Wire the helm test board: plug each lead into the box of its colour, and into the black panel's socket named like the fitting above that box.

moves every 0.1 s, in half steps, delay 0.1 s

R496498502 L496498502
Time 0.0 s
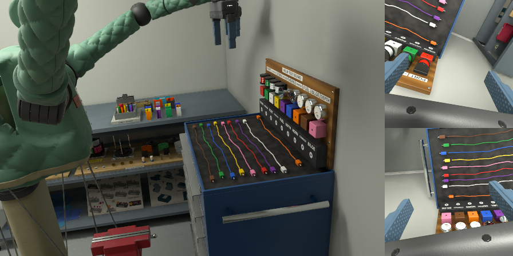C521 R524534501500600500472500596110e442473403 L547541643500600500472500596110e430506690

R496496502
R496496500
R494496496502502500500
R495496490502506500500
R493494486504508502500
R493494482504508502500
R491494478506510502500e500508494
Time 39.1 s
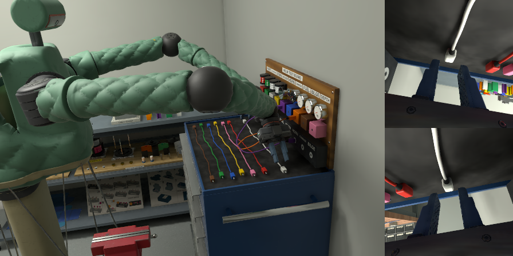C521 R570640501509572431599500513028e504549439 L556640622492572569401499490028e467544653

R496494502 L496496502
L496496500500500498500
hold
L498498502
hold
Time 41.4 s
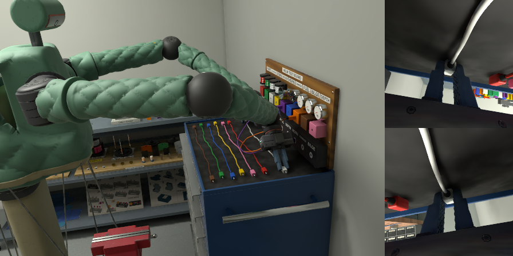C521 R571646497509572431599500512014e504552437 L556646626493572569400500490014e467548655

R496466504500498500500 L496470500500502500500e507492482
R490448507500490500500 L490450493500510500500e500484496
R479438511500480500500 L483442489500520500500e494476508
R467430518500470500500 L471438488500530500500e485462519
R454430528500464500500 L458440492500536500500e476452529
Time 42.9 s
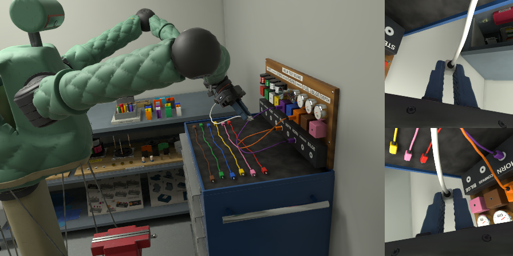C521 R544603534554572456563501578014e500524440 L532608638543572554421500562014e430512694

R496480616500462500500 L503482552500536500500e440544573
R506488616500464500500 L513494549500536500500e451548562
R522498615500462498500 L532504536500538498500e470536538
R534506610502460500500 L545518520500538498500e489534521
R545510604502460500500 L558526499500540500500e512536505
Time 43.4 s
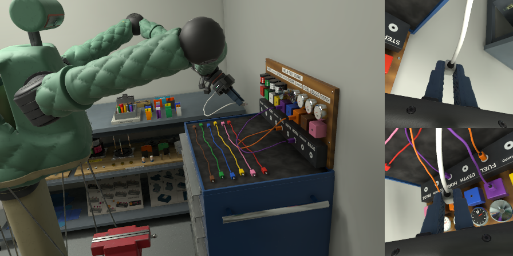C521 R546601565565572476534501594014e504522458 L536607650559572537446500584014e416520708

R549512601502460500500 L563534479500540500500e528534491
R549514599502460498500 L562544457500540500500e545536480
R543518594502460498500 L557556443500538500500e558542471
R540522582502464500500 L555564435498534498500e566546463
R540524568502472500500 L555570439498528498500
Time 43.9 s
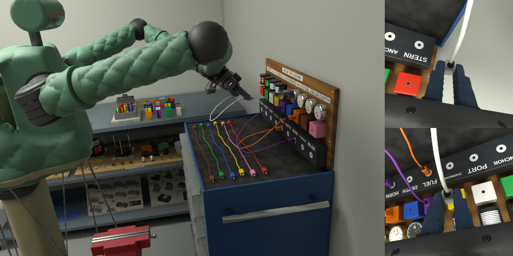C521 R559606593569572502496501600014e508527472 L554621641568572514480500598014e425527704

R550520549502482500500 L560566455500518500500
R559518527 L563554477
R559512511 L557540491e558540455
R546508502 L544524496e546530462
R530502500 L530512500e536522470
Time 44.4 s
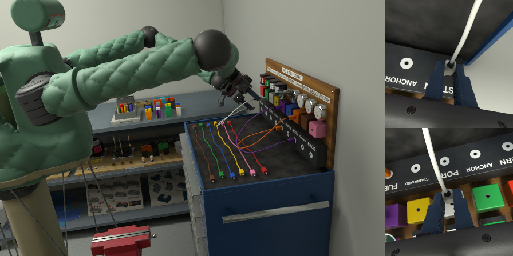C521 R572611601569572508488500599014e509532478 L568634636569572508488500599014e437536696

R516496499 L516502499e525514477
R506496498 L506498498
L500496498
hold
hold
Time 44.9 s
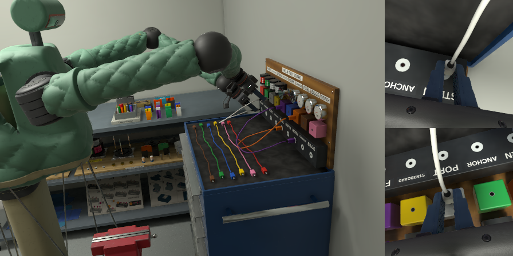C521 R576611602569572508489500599014e509533479 L572635636569572508488500599014e439537694

hold
hold
R498496496 L498496496
R498496494 L498496494
hold
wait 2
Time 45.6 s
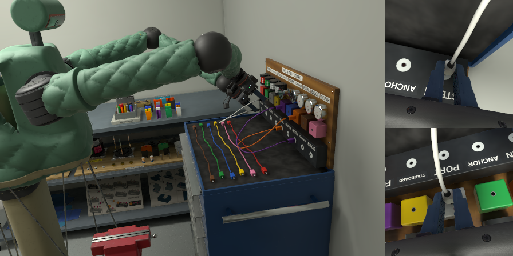C521 R576611601569572508489500599014e509533478 L572635635569572508488500599014e439537694

R500498498 L500498498
R504498498 L504496496
R508496498 L508496496
R512496499 L512496499500500498500
R514496499 L514498501
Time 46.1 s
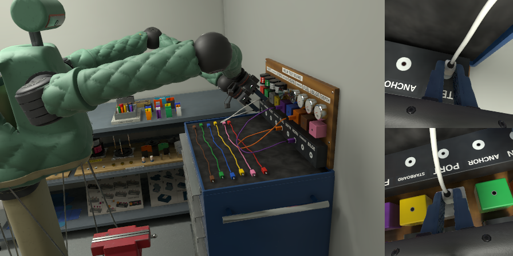C521 R578611601569572508489500599014e510533479 L574635635569572508488500599014e440537693

R514498499500498498500 L514498501
R520498499 L518498501
R522500499500500498500 L522498501
R522500501 L522498501
R518500501 L518500501500500498500
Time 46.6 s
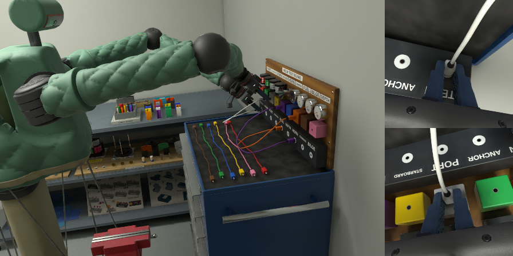C521 R580611602569572508488500599014e510534480 L576635636568573508488500599014e442538691

hold
hold
R508500498 L508498500e511504489
R500498498502500498511 L500498498500500498511
R498498498 L498498498
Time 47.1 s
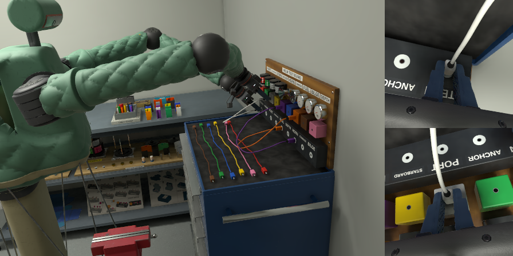C521 R580611602569572508488500599014e510534480 L576635636568573508488500599014e442537691

hold
hold
R490492495 L490490495
R480486493 L480484495
R470482492e500496506 L470482494
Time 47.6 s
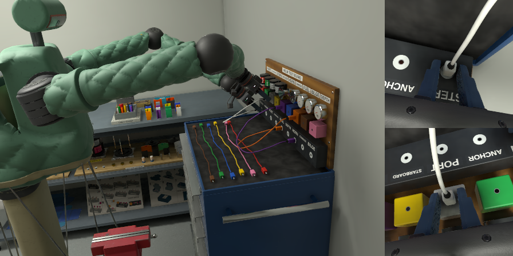C521 R579611601569572508488500599025e510534479 L576635635569572508488500599025e441537692

R452474493 L450476493
R430468490 L430468492e475488523
R413476483500502500500 L412462493e462484532
R407482475500506500500 L404456497500498500500e456478534
R414490457498514500500 L409442507500490500500e454472532
